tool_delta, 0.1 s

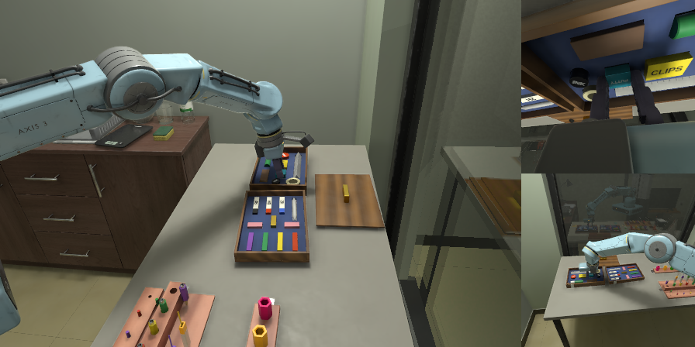R 23 456 793, 19 98 -2, 13 0 99, 26. Camera 486, -3 50 87, 100 6 0

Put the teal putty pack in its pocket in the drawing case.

R500500501500500500495
